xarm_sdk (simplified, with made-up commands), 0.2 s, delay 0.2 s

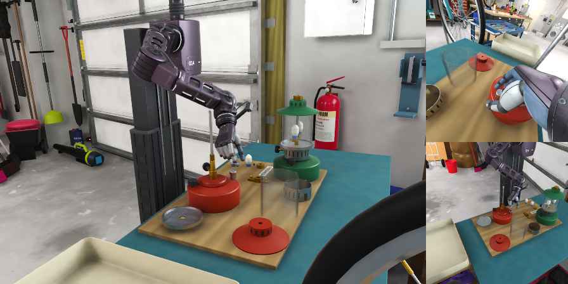R 485 -389 946, 43 2 -90, 4 -100 0, 18, tips 13 18 104, 12 61 106, 5 37 62, -9 34 55, -18 33 50. Base. Camera 862 -1260 1281, -45 85 -28, 89 46 -4
arm.set_servo_cartesian([484.7, -388.8, 946.4, -179.9, -25.5, 2.1])
arm.set_gripper_position(191)
arm.move_thumb(13.1, 18.3, 104.4)
arm.move_index(12.3, 61.0, 105.8)
arm.move_middle(5.5, 36.9, 62.4)
arm.move_ring(-8.5, 34.0, 55.4)
arm.move_little(-18.3, 32.6, 50.3)
base.move(0.0, 0.0, 0.0)

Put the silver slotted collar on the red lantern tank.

arm.set_servo_cartesian([568.9, -364.4, 958.5, -179.8, -27.7, 16.9])
arm.set_gripper_position(192)
arm.move_thumb(12.9, 17.7, 104.4)
arm.move_index(12.3, 60.8, 105.8)
arm.move_middle(5.4, 36.9, 62.5)
arm.move_ring(-8.5, 34.1, 55.3)
arm.move_little(-18.1, 32.5, 50.3)
base.move(0.0, -0.2, 0.0)
